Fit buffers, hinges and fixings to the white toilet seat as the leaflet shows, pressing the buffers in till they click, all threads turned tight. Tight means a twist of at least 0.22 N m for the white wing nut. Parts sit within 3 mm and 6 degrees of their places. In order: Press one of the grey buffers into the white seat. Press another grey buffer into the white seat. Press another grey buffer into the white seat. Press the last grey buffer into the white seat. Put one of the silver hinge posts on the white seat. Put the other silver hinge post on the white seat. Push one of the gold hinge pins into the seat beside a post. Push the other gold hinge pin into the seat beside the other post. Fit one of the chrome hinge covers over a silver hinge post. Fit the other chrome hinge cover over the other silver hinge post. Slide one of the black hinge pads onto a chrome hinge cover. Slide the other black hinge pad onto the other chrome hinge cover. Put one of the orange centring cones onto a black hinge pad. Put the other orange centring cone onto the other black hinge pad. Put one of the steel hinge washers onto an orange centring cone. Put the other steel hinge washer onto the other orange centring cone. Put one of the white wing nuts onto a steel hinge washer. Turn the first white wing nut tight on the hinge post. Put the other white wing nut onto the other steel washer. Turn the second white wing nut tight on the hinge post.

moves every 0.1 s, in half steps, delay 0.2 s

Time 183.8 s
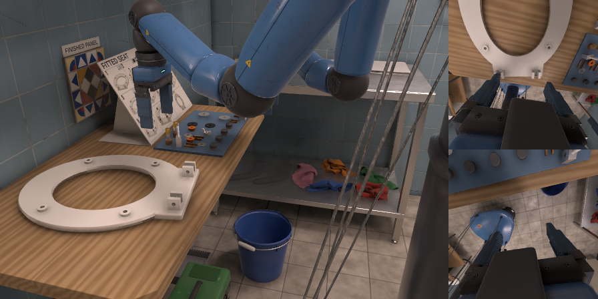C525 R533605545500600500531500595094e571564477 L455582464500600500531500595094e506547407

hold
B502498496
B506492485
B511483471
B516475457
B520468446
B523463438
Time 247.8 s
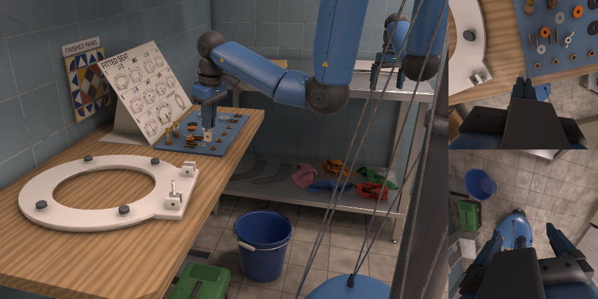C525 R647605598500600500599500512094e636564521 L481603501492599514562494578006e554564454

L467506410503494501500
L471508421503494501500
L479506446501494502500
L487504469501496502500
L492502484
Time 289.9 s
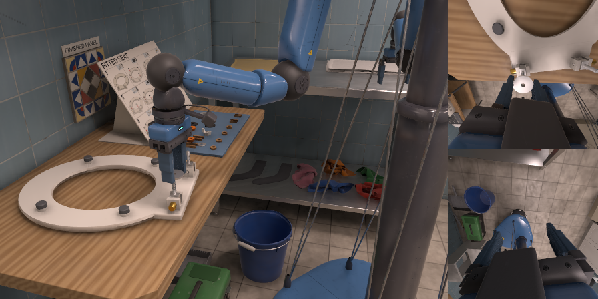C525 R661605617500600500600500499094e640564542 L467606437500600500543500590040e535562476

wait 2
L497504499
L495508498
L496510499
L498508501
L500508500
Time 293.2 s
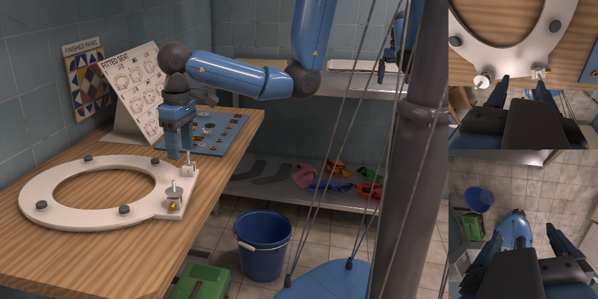C525 R661605617500600500600500499094e640564542 L468605472500600499543501590058e545564485

L504510609
L504512609
L504514609
L504516609
L504516609
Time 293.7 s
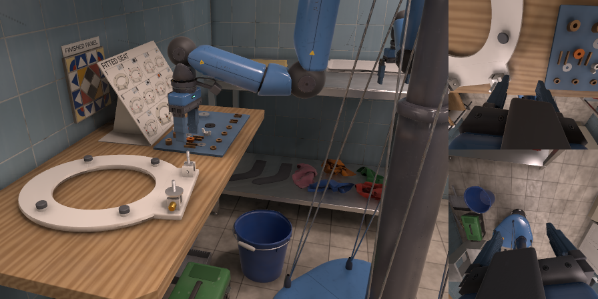C525 R661605617500600500600500499094e640564542 L470607502500600499543501590058e546564487

L504518609
L504516609
L504516609
L504516609
L504516609
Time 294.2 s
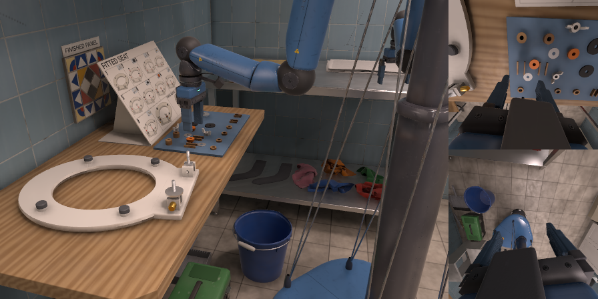C525 R661605616500600500600500499094e640564542 L472612535500600499543501590058e539563493

L504516609
L504516609
L502514609
L504514609
L504514609
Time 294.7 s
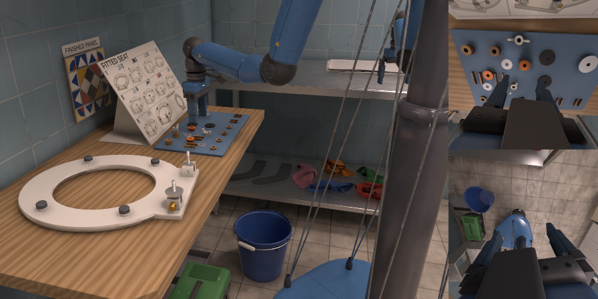C525 R661605617500600500600500499094e640564542 L473617562500600499543501590058e529559508

L505514604
L504512596
L503508571
L501504544
L499504522
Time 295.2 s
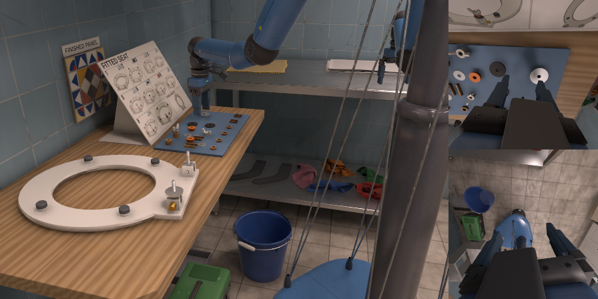C525 R661605617500600500600500499094e640564542 L475620590500600499543501590058e521548528

L499500509
L501500502
hold
hold
hold
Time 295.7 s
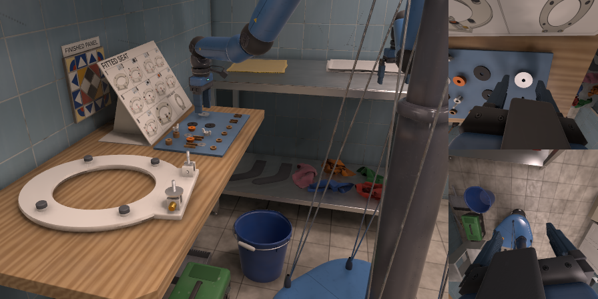C525 R661605616500600500600500499094e640564542 L475621594500600500543500590058e520546531

hold
L502512499
L504524501
L504524501
L500518500
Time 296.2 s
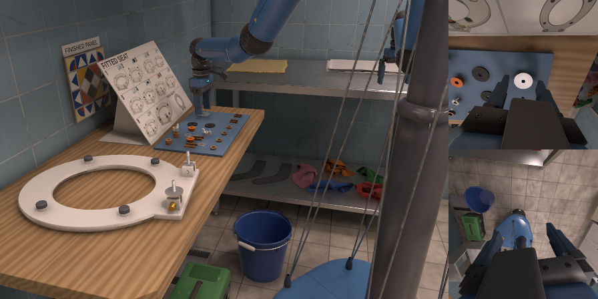C525 R661605617500600500600500499094e640564542 L475624595500600500543500590058e519545531

L500510500
hold
hold
L501500497501500502460
L500500500501500502460
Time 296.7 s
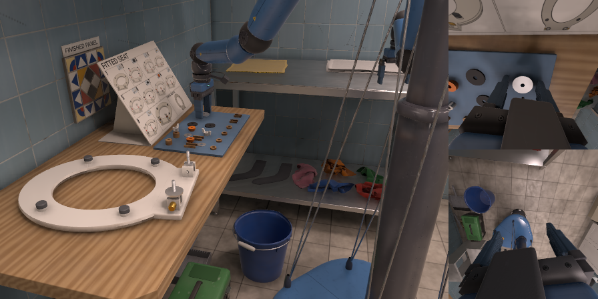C525 R661605617500600500600500499094e640564542 L475627595500600500543500590058e519545532

L500500500500500500460
hold
hold
hold
hold
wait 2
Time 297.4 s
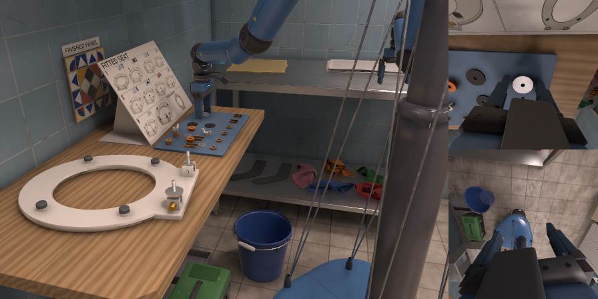C525 R661605617500600500600500499094e640564542 L475627595500600500543500590058e519545532

L500498500500500500460
L500496500500500500490
L500478494500500500490
L500460481500500500490
L499460449
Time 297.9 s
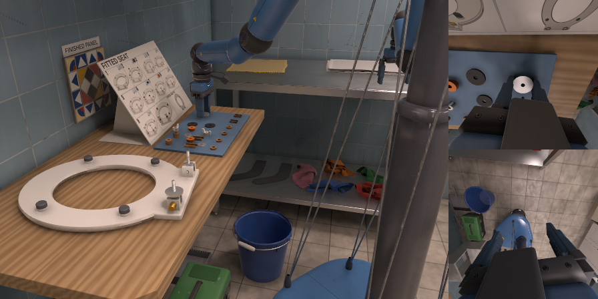C525 R661605617500600500600500499094e640564542 L475626594500600500543500590040e520546531

L498470416
L498478397
L497482393
L497484393
L497484395
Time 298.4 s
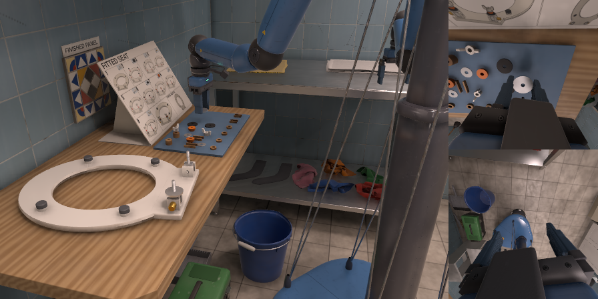C525 R661605616500600500600500499094e640564542 L475617575500600501543500590040e528557512

L498484397
L497484395
L497484393
L497484395
L497484395
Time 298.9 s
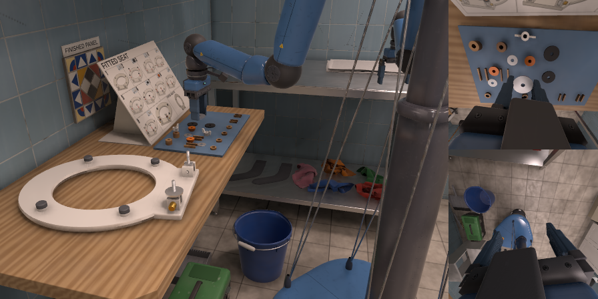C525 R661605617500600500600500499094e640564542 L474612546500600501543499590040e537563496

L497484393
L497486395
L495488396
L495486394
L497486393
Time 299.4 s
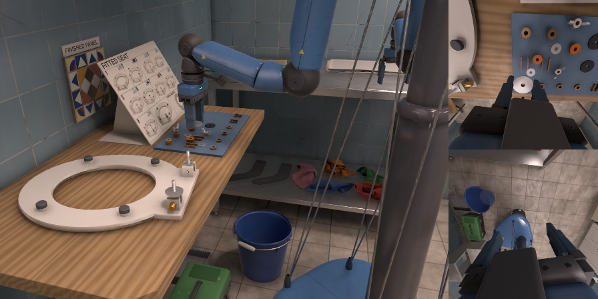C525 R661605617500600500600500499094e640564542 L472607514500600501543499590040e546564487

L497488393
L497492395
L496496402
L497502412
L497504436
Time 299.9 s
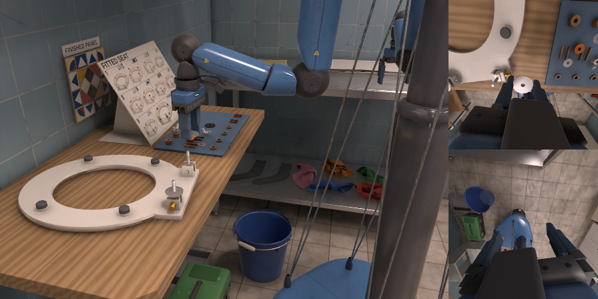C525 R661605616500600500600500499094e640564542 L472604488500600501543499590040e549564485

L497504461
L498504482
L499502492
hold
hold
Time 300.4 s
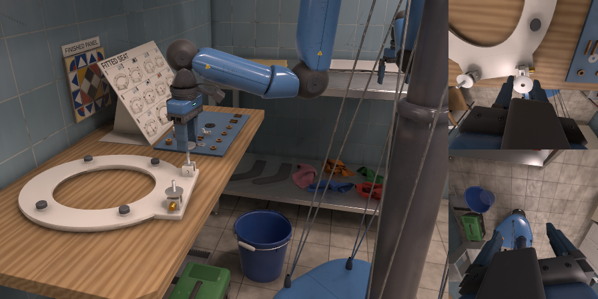C525 R661605616500600500600500499094e640564542 L471605476500600500543500590040e549564485

hold
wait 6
L499504503
L499508503
L498508501
L500508500
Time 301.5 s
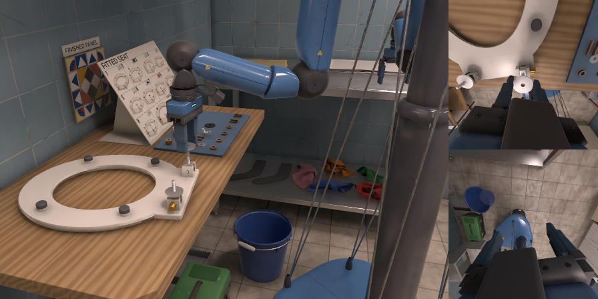C525 R661605616500600500600500499094e640564542 L471606476500600500543500590040e549564485

L500508500
L500508500
hold
hold
hold
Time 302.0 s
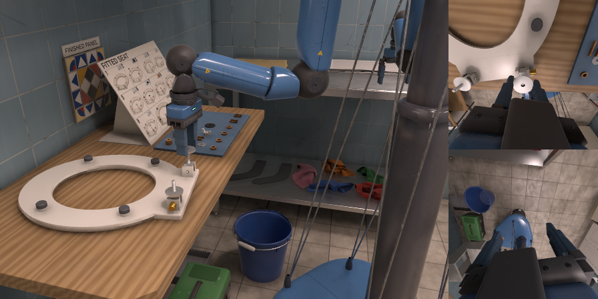C525 R661605616500600500600500499094e640564542 L471608476500600500543500590040e549564485

L500512500
L500526500
L500530500
L500526500
L500520500
L500514500500500500514
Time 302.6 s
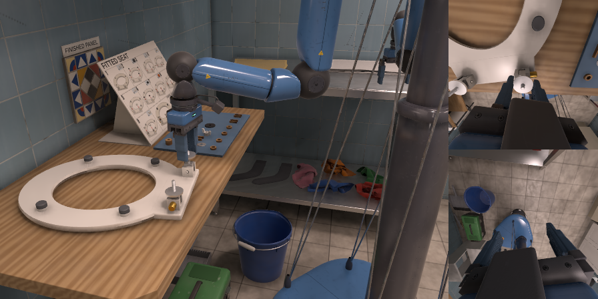C525 R661605616500600500600500499094e640564542 L471614476500600500543500590040e550564485

hold
hold
hold
L500500500
hold
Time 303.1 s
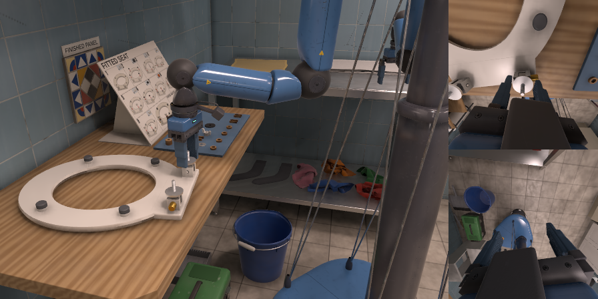C525 R661605617500600500600500499094e640564542 L471616476500600500543500590054e550564485

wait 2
L500476500
L502452506
L504450535
L507460568
L510484590
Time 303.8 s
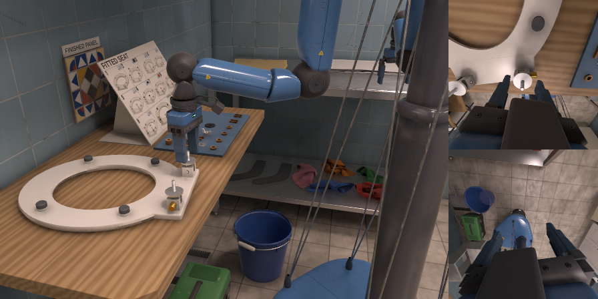C525 R661605616500600500600500499094e640564542 L471610477500600500543500590054e550564485

L512506602
L512516606
L512518606
L512520606
L511520604
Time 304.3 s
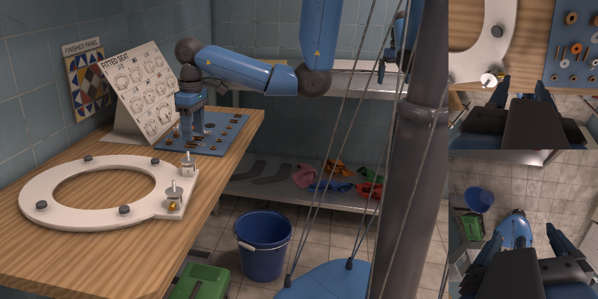C525 R661605617500600500600500499094e640564542 L474608504500600499543501590054e550564486

L511520604
L512520606
L510520607
L510522607
L512522606
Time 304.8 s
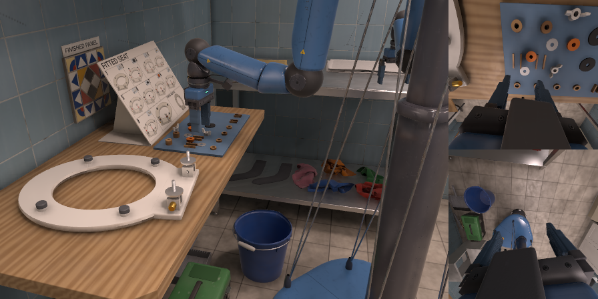C525 R661605616500600500600500499094e640564542 L477614533500600499543501590054e543564491

L511522604
L509522599
L509520588
L507516563
L504510537
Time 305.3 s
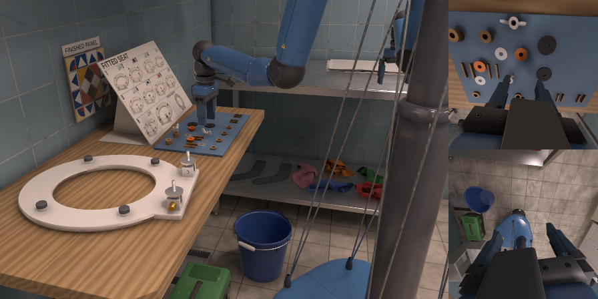C525 R661605617500600500600500499094e640564542 L481620561500600499543501590054e535561504

L502504518
L501500508
L501502502
hold
hold
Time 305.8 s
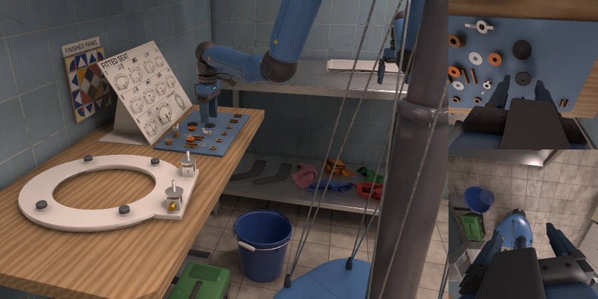C525 R661605616500600500600500499094e640564542 L482622569500600500543500590054e533560508

hold
hold
L501512497
L503524497
L502524499
L502518499
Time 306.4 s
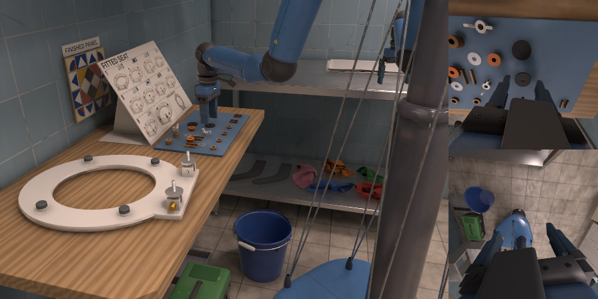C525 R661605617500600500600500499094e640564542 L482624569500600500543500590054e533560507

L500510500
hold
hold
L500498500500500500460
L500498500500500500460
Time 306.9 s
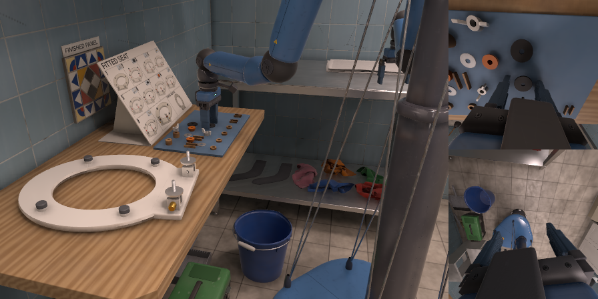C525 R661605617500600500600500499094e640564542 L482627569500600500543500590054e533560508

L500500500500500500460
hold
L500500500500500500462
hold
L500496500
L500476494
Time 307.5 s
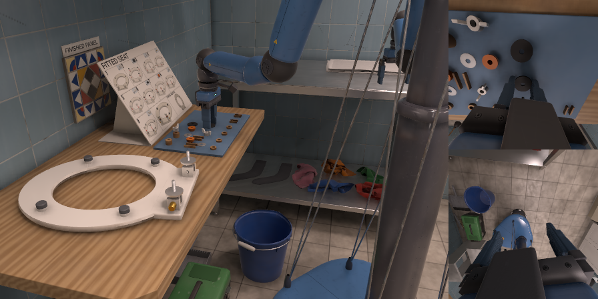C525 R661605617500600500600500499094e640564542 L482627569500600500543500590034e533560508

L500458481
L496456451
L491464419
L490472400
L488478394
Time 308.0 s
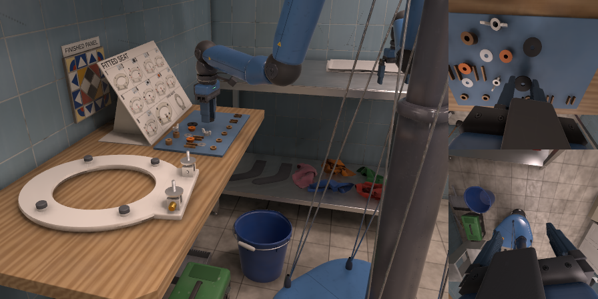C525 R661605617500600500600500499094e640564542 L480617555500600500543500590034e537562501

L488482394
L489482396
L489480396
L489480396
L488482394
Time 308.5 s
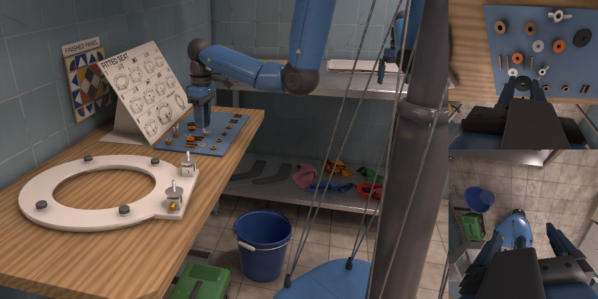C525 R661605616500600500600500499094e640564542 L477612529500600501543499590034e546564489

L488482394
L488482394
L487482395
L488482394
L488484394
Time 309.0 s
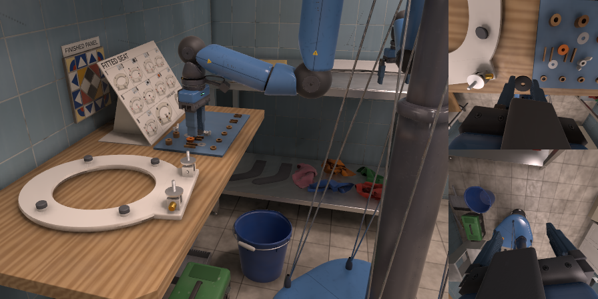C525 R661605616500600500600500499094e640564542 L474606497500600501543499590034e551564485

L488488394
L488494394
L488500392
L485502391
L486504393
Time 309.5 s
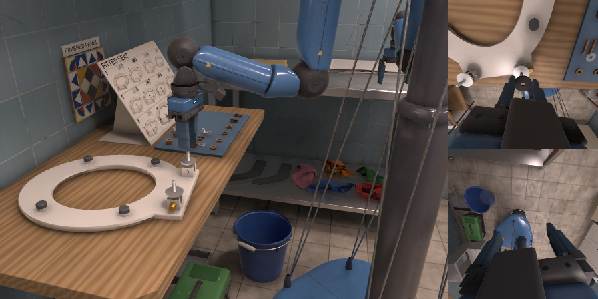C525 R661605617500600500600500499094e640564542 L471604471500600501543499590034e547564485

L486506393
L488506398
L489506408
L492504433
L494502460
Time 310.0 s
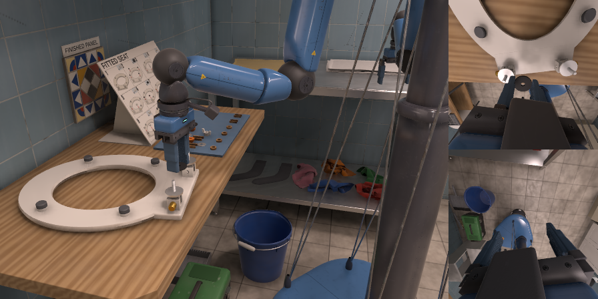C525 R661605616500600500600500499094e640564542 L467606443500600501543499590034e537563478

L497500480
L499500492
hold
hold
hold
